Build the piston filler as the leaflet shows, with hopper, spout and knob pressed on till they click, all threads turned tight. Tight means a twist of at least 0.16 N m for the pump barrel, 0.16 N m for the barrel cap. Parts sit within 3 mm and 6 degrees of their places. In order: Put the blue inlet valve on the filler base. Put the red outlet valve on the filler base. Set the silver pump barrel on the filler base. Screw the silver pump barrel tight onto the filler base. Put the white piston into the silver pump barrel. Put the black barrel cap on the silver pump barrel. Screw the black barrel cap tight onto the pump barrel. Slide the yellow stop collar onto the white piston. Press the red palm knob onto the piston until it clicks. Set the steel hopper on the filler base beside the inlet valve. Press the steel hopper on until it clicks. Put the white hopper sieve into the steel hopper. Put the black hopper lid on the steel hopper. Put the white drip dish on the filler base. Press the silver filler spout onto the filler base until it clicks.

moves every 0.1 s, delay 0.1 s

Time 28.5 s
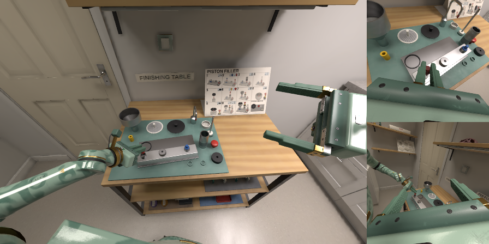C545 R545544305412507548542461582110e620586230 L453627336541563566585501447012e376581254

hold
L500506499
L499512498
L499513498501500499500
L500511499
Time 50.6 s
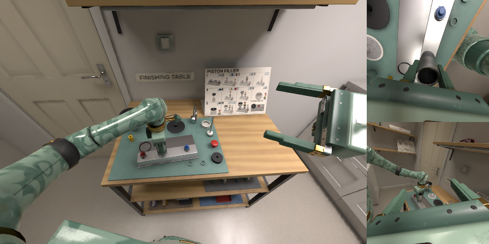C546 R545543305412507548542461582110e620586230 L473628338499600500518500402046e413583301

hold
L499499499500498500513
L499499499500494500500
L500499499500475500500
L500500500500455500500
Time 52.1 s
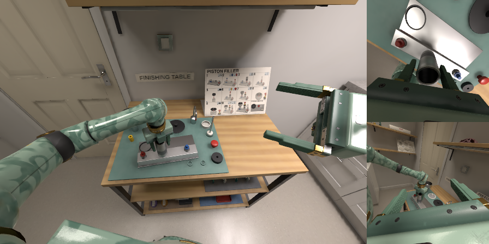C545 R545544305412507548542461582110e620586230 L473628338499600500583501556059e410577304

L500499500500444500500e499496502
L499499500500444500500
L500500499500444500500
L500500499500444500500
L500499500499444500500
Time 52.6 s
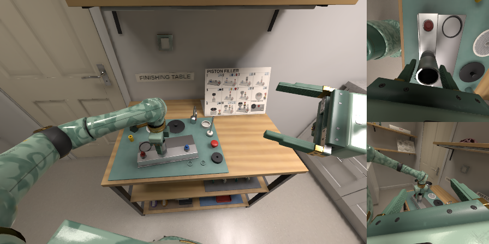C545 R545544305412507548542461582110e620586230 L473628338499600501494499600059e409574305

L500499500499444500500e500497502
L500499500500444500500
L500500499500444500500
L500499500500444500500
L500499500500444500500
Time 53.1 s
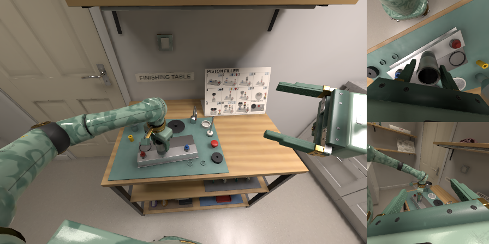C545 R545543305412507548542461582110e620586230 L473627338499600500411499545059e409571307

L500500499500443500500
L499500499500443500500e499497501
L500499500500444500500
L500499500500448500460
L500500500500468500460
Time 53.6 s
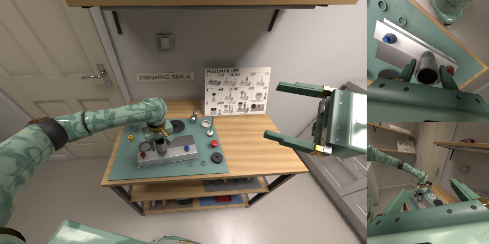C545 R545543305412507548542461582110e620586230 L473627338499600500416499446059e408569308

L500500499500493500460
L500500499500522500490
L500500499500544500490
L500500499500555500490
L500500499500557500500
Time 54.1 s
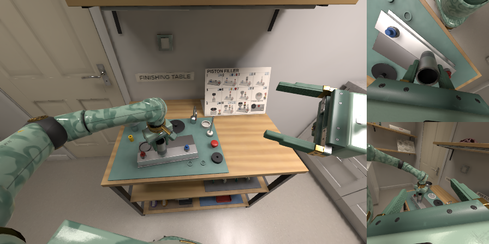C545 R545543305412507548542461582110e620586230 L473627338499600500414499449046e408568308

L500500499500557500500e501508496
L500500499500556500500
L500500499500556500500
L501500499500556500500
L501500499499556500500
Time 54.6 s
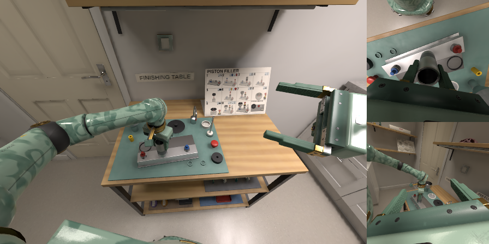C545 R545544305412507548542461582110e620586230 L473628338499600501413498549046e409571307

L501500499499557500500e502508497
L501500499499557500500
L501500499499556500500
L501500499499556500500
L501500499499557500500
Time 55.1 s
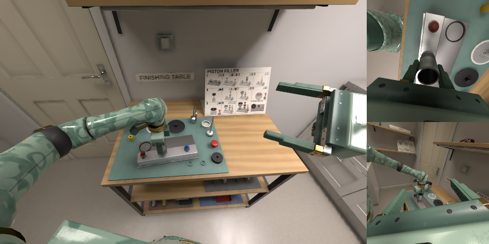C545 R545543305412507548542461582110e620586230 L473628338499600501499499600046e409574305

L501500499499557500500
L501500499499556500500e503508497
L501500499499556500500
L500500499500556500500
L500500499500556500500
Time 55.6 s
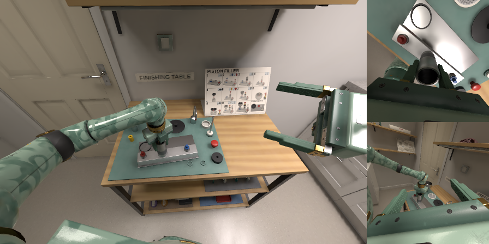C545 R545543305412507548542461582110e620586230 L473628338499600501586501552046e410578304

L500500499500557500500
L500500499500557500500e504507496
L500500499500556500500
L500500499500556500500
L500500499500556500500
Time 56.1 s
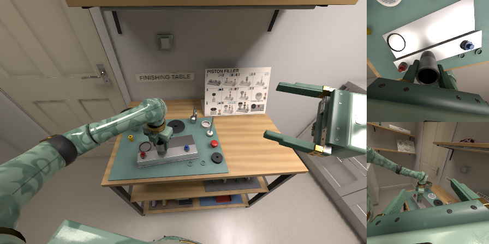C546 R545544305412507548542461582110e620586230 L473628338499600500588501452046e411581302

L500500499500556500500e503508497
L500500499500553500500
L500500499500534500500
hold
L500500499500502500500
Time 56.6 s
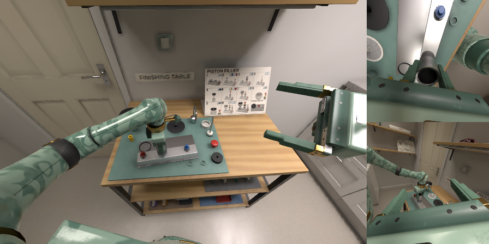C546 R545543305412507548542461582110e620586230 L473628338499600500516500401046e412583301

hold
hold
L500500499500499500513
L500500499500494500500
L499499499500476500500
L499499500500458500500
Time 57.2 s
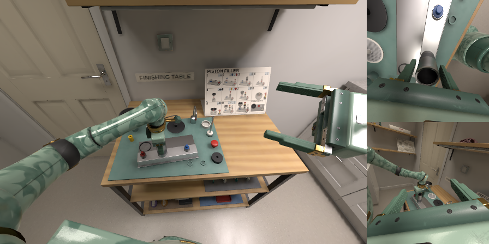C545 R545543305412507548542461582110e620586230 L473628338499600500518500402059e412583301

L500499500500450500500e499496502
L500500500500448500500
L500499500500448500500
L500499500500448500500
L500500500500448500500
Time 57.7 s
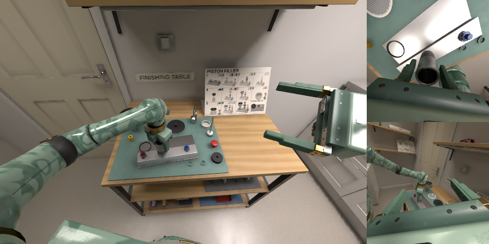C545 R545543305412507548542461582110e620586230 L473628338499600500587501450059e411581302

L500500500500448500500e499497502
L500499500500448500500
L500499499500448500500
L500499499499448500500
L500500500499448500500
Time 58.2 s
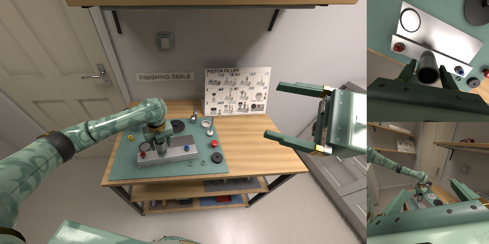C545 R545543305412507548542461582110e620586230 L473628338499600501590501543059e410578304

L499500500500448501500e500497501
L499499500500448501500
L500499499500448500500
L500500499500448500500
L500500500500448500500
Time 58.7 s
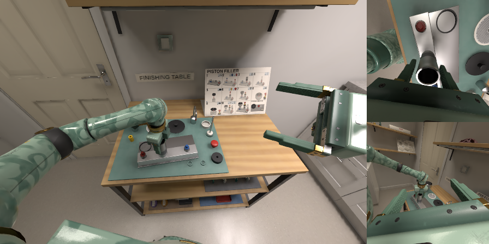C545 R545544305412507548542461582110e620586230 L473628338499600500516500599059e409575305

L500499500500452500460
L500499499500470500460
L500500499500493500460
L500500499500520500490
L500500499500541500490e502507497
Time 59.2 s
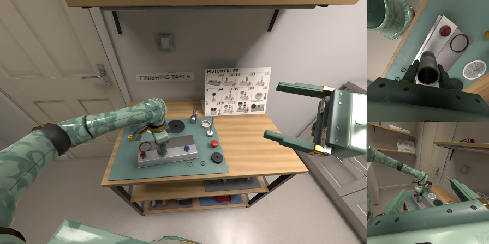C546 R545544305412507548542461582110e620586230 L473628338499600500454499589046e409573306

L500500499500551500490
L500500499500552500500
L500500499500552500500
L500500499500552500500
L500500499500551500500e502507497
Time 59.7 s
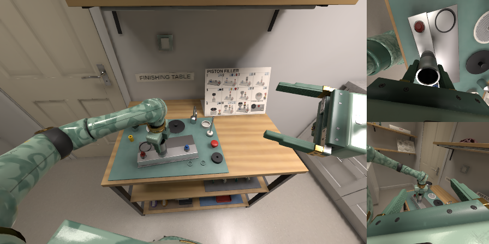C545 R545544305412507548542461582110e620586230 L473628338499600500538500593046e410576305

L500500499500551500500
L500500499500551500500
R500499499 L500500499499552500500
L500500499499552500500
L500500499500551500500e503507496
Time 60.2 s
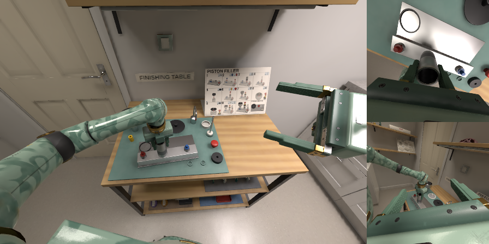C545 R545543305412507548542461582110e620586230 L473628338499600501597501523046e410578304

L500500499500551500500
L500500499499552500500
L500500499500552500500
L500500499500548500500e503507497
L500500499500532500500
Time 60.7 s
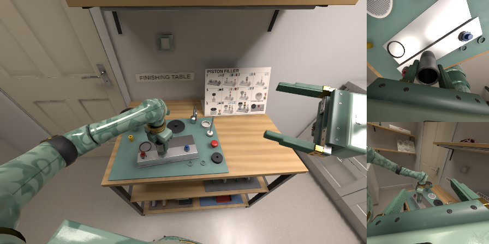C545 R545544305412507548542461582110e620586230 L473628338499600501576501435046e411581302

L500500499500515500500
L501499499500508500500
hold
L501499499500505500500
hold
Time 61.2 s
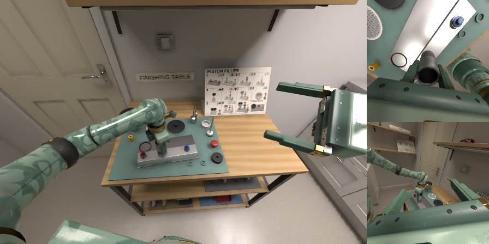C545 R545543305412507548542461582110e620586230 L473628338499600500555501416045e412582301

hold
L501499499500504500516
hold
L500500500
L499500500500501500500
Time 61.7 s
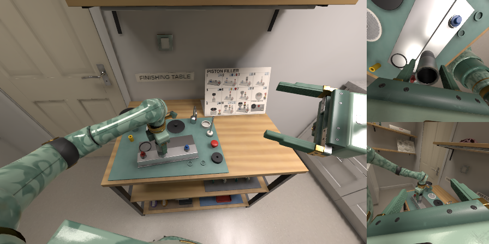C545 R545543305412507548542461582110e620586230 L473628338499600500552501415062e412582302

L499500500500490500500
L500499500500472500500
L500499500500459500500
L500499500500455500500
L499493500500464500500
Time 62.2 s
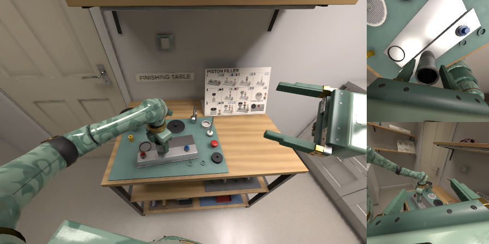C545 R545543305412507548542461582110e620586230 L473628338499600500578501438062e411581302

L499481500500481500500e498490506
L503470502502494500500
L511465505505499499500
L521471512509501497500
L533483519514503495500
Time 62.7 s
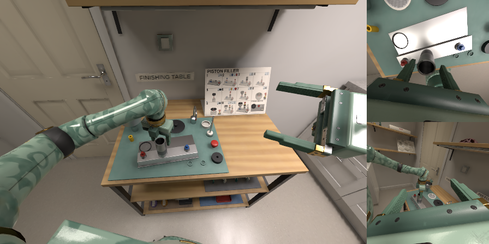C545 R545543305412507548542461582110e620586230 L475617339500600504595502468062e411574306

L541492524517505493500
L545497525518505492500
L545499525518505492494
L544499525518505492500
L544500524519505492494
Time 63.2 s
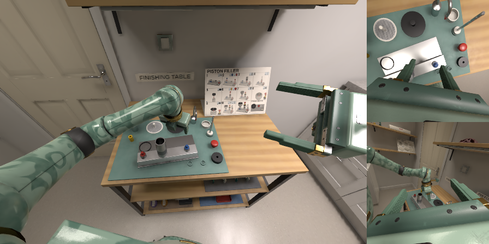C545 R545543305412507548542461582110e620586230 L496612351512594531592501461055e425579308

L545501524519505491500
L545503524519506491493
L544505524518506490500
L541508522518505490494
L538511520517505490500
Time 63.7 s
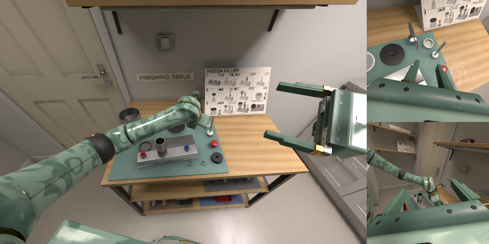C545 R545543305413507548542461582110e620586230 L520614365529577557588501453042e438584307

L531514515515505491500
L521514510511504493500
L510510505507502496500
L504504501504501498500
L501501499502501499497
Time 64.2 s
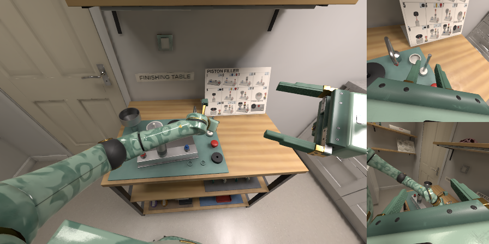C545 R545543305412507548542461582110e620586230 L534620372542559569585501447036e444587304

hold
L499500500500500500500
hold
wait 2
L502505504
L505511509
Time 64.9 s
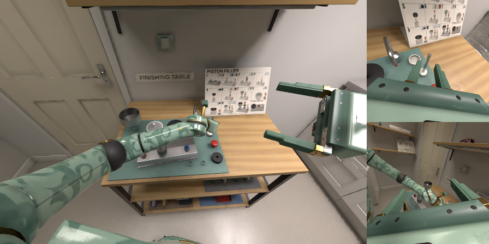C545 R545543305412507548542461582110e620586230 L534620372543557570585501447033e444588304

L508515513
L509515514
L507513512501500500500
L504509508
L502504504
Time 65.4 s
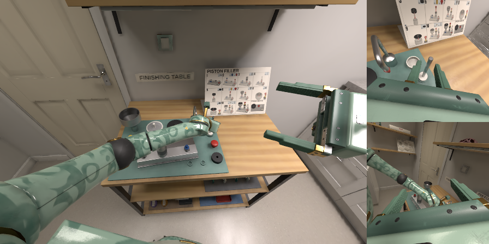C545 R545543305412507548542461582110e620586230 L537627378543557570585501447033e452586304

L500501501
hold
L500500499500500500467
hold
L500500500
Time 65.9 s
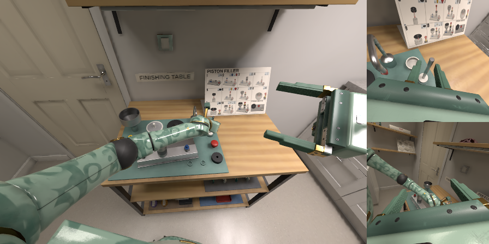C545 R545543305412507548542461582110e620586230 L538628379543557570585502447031e453586304

hold
hold
hold
L497489498
L494477494500501500500
L485469486500504500500
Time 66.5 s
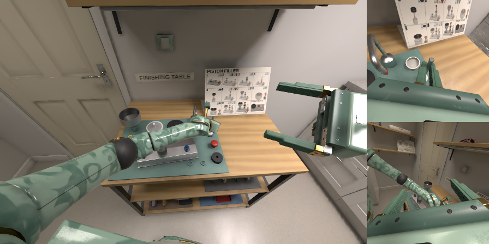C546 R545543305412507548542461582110e620586230 L538627379543557570585501447009e452586304

L476464478500507500500
L470463473500508500500
L469463473500508500500
L468465473500508500500
L466467473500508500500e453489496
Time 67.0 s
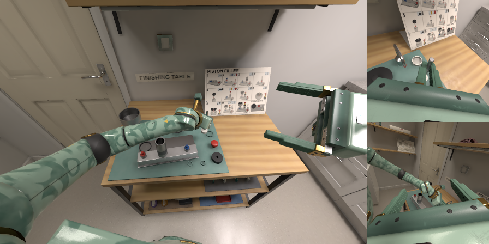C545 R545543305412507548542461582110e620586230 L526609368550557565579502438009e431583307

L463469473500508500500
L461471473500508500500
L459474473500508500500
L457477474500508500500
L455481475500508500500
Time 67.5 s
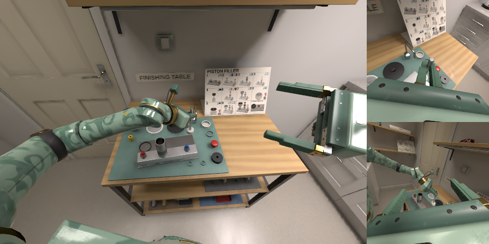C545 R545543305412507548542461582110e620586230 L506594354559557558569502428009e405575303

L454485476499508500500
L454491477499508500500
L456496480500507500500
L465500485500505500500
L476502491500504500500
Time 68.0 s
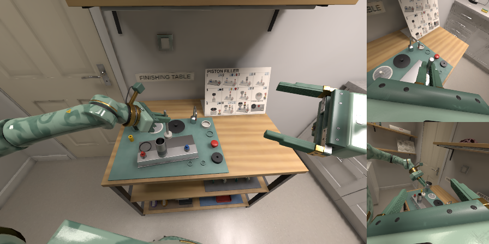C545 R545543305412507548542461582110e620586230 L482588342566557549559501419009e379559287

L488502496
L496501499
hold
L500500499
hold
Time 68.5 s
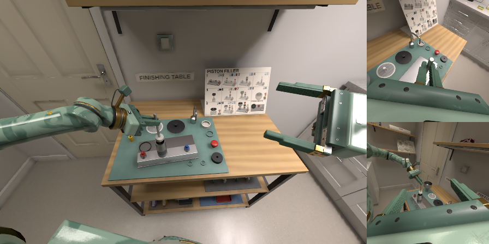C545 R545543305412507548542461582110e620586230 L475588339567558546556501417009e374554281

hold
L499505500
L499511500
L500511500
L500509500
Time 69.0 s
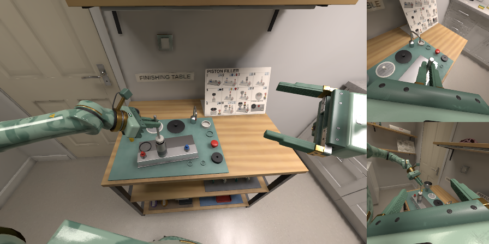C545 R545543305412507548542461582110e620586230 L475591339567557546556501417009e374555281

L500508500
L500506500
L500503499
hold
hold
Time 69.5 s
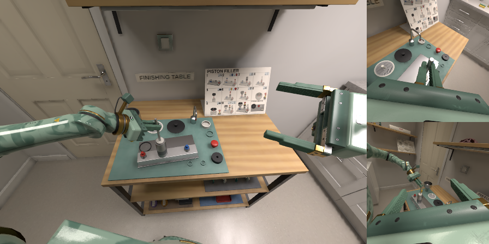C545 R545543305412507548542461582110e620586230 L475595339567558546556501417009e374557281

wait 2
L500509500
L500519500
L499526500
L499529500
L499528500
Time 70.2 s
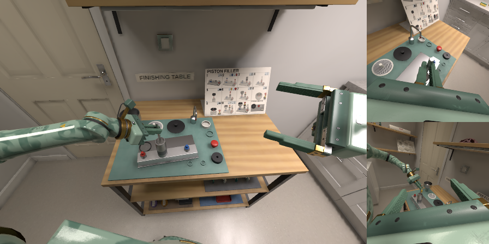C545 R545543305412507548542461582110e620586230 L475602339567557546556501417009e375560280

L499524500
L499518500
L500512500500500500516
L500506500
hold
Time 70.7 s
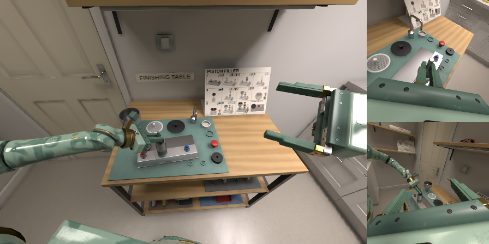C545 R545543305412507548542461582110e620586230 L475613340568557546556501417024e376565280

hold
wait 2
L493490495
L489481492
L493475495500500501500
L504475502499500502500
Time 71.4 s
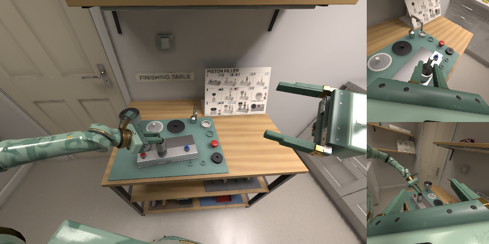C545 R545543305412507548542461582110e620586230 L472610338567557546556501417025e374561278

L523482513497500503500
L539491521497500504500
L548497522497500505500
L550501517497500505504
L551507510497500505500
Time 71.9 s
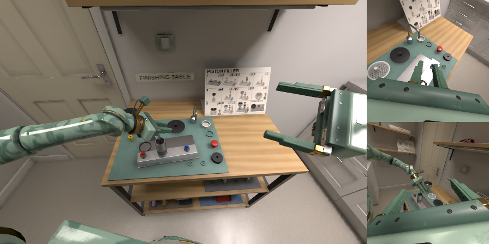C546 R545543305413507548542461582110e620586230 L486602345564563544556501417025e385566291

L551513505497500505514e552522528
L550520500497500505500
L548525495497499505512
L544530491497499504500
L541535487497500504511
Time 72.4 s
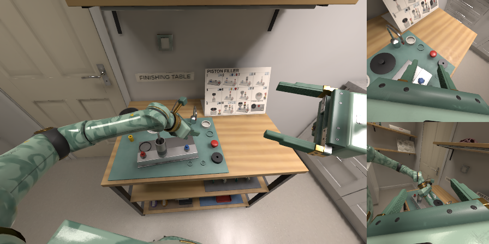C546 R545543305413507548542461582110e620586230 L513610347558571540556501417051e411576305

L537539484497500505500
L533541483497499505510
L529541482497499504500
L524540482497500504504
L518532486498500503500
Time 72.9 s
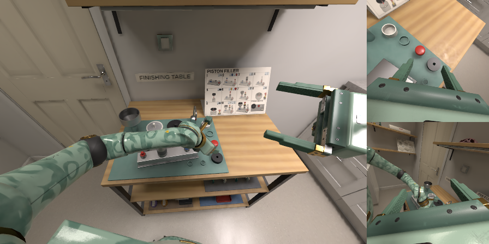C545 R545543305412507548542461582110e620586230 L532630340551578536556501417072e433586305

L511523490498500502500
L505512494499500501500
hold
hold
hold
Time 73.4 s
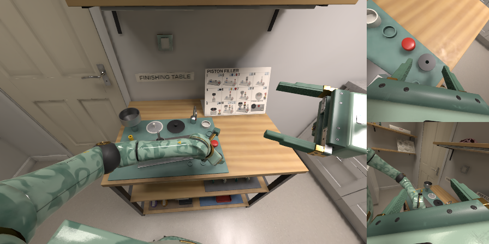C545 R545543305412507548542461582110e620586230 L538641336548581533556501417076e440589303

L503507502
L507514505
L510520506
L510521507
L508518506
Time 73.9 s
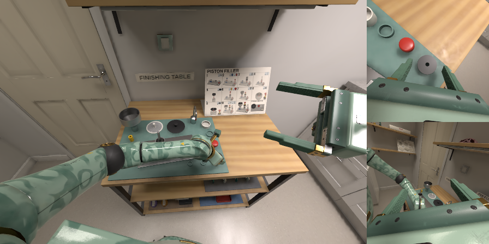C545 R545543305412507548542461582110e620586230 L540646337548581533556501417076e444590302

L506512504
L503506502
hold
hold
L500499499501500500460
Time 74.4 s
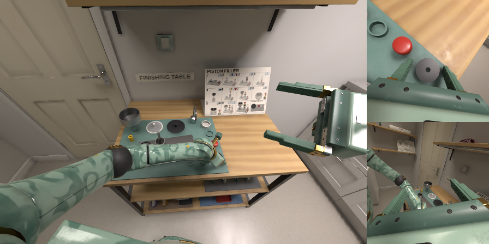C545 R545543305412507548542461582110e620586230 L543652339548581533556501417076e449591301

L500499500501500500460
L500500500500500500460
L500500500500500500490
L500500499500500500490
L500500499500500500490
hold
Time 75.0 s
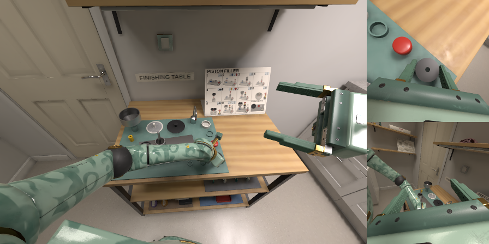C545 R545543305412507548542461582110e620586230 L543652339548581534556501417056e449591301

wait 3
L497488500500498500500e496501500
L494474500500496500500
L487461501500492500500
L480453502500488500500
L474449502500485500500
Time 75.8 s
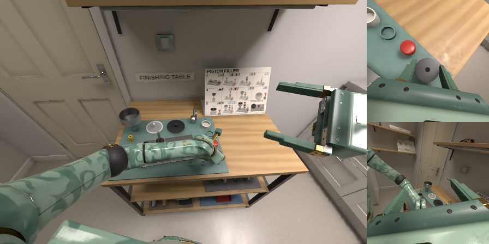C545 R545543305412507548542461582110e620586230 L540642339547581537561501421056e445590302

L471449502500485501500
L469451502500485501500e485493505
L466453502500485501500e485493504
L462456501500485500500
L458459501500484501500
